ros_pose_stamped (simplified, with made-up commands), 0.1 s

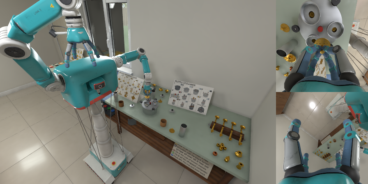R 365 -209 787, 0 0 -100, 0 100 0, 126, tips 0 -73 123, 72 0 123, 0 72 123, -72 0 123. L 268 453 206, 1 0 -100, 62 -79 0, 6, tips 0 10 122, 9 0 123, 0 -9 123, -10 0 123. Base. Camera 873 -486 970, -51 66 -55, 79 61 0
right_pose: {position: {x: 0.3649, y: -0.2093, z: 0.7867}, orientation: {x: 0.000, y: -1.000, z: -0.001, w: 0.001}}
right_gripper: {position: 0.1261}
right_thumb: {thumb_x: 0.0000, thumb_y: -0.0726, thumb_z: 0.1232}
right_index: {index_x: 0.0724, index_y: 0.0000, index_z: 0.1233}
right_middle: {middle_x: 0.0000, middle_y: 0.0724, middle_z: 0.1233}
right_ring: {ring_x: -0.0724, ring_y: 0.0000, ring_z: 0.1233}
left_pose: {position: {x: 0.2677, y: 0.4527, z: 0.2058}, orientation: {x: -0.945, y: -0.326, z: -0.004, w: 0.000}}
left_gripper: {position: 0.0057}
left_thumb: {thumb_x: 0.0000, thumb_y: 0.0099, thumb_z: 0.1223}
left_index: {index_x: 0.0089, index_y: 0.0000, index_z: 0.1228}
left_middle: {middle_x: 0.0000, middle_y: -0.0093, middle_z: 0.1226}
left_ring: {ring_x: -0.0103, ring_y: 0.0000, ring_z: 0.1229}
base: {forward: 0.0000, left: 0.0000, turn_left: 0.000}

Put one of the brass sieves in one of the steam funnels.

right_pose: {position: {x: 0.3647, y: -0.2093, z: 0.7867}, orientation: {x: 0.000, y: -1.000, z: -0.001, w: 0.001}}
right_thumb: {thumb_x: 0.0000, thumb_y: -0.0725, thumb_z: 0.1232}
right_index: {index_x: 0.0723, index_y: 0.0000, index_z: 0.1233}
right_middle: {middle_x: 0.0000, middle_y: 0.0723, middle_z: 0.1233}
right_ring: {ring_x: -0.0723, ring_y: 0.0000, ring_z: 0.1233}
left_pose: {position: {x: 0.2495, y: 0.4764, z: 0.2089}, orientation: {x: -0.945, y: -0.326, z: -0.004, w: 0.000}}
left_gripper: {position: 0.0000}
left_thumb: {thumb_x: -0.0010, thumb_y: -0.0141, thumb_z: 0.1043}
left_index: {index_x: -0.0252, index_y: 0.0000, index_z: 0.0933}
left_middle: {middle_x: -0.0020, middle_y: 0.0247, middle_z: 0.0916}
left_ring: {ring_x: 0.0256, ring_y: 0.0005, ring_z: 0.0904}
base: {forward: 0.0001, left: 0.0000, turn_left: 0.000}
